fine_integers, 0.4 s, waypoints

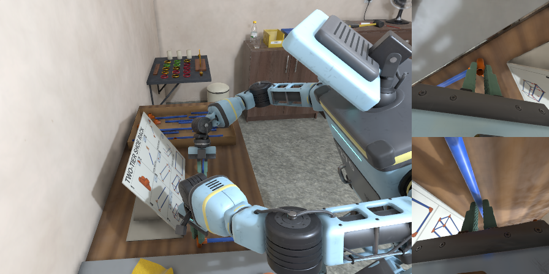R 562 -242 34, 3 51 -86, -100 6 0, 11. L 581 60 51, 1 0 -100, 74 -67 1, 15. Base. Camera 548 580 770, -1 -83 -55, -100 3 -3
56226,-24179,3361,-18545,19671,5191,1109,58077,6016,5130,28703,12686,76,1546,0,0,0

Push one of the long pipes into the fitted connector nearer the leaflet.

58412,-23898,3372,-19288,19080,5397,47,58011,6009,5089,28718,12647,75,8,19,-40,-1
